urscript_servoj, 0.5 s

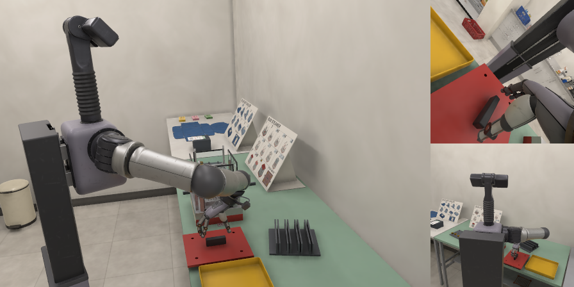R joints 73 55 81 96 -69 -87 -122, 363 -182 851, -1 0 -100, -93 36 1, 81, tips 13 -8 104, 18 84 106, 3 88 105, -11 88 102. Torso joints 823. Base. Camera -156 -1134 1503, 47 83 -29, 86 -51 -6
servoj([1.2744, 0.9602, 1.4210, 1.6729, -1.2125, -1.5249, -2.1348])
rq_move(0)
set_thumb([0.013, -0.008, 0.104])
set_index([0.018, 0.084, 0.106])
set_middle([0.003, 0.088, 0.105])
set_ring([-0.011, 0.088, 0.102])
set_torso([0.823])
set_base([0.000, 0.000, 0.0000])

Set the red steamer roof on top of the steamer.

servoj([1.2553, 0.9465, 1.4085, 1.6463, -1.2237, -1.5020, -2.1541])
set_thumb([0.013, -0.009, 0.104])
set_index([0.018, 0.087, 0.105])
set_middle([0.004, 0.088, 0.105])
set_ring([-0.010, 0.087, 0.103])
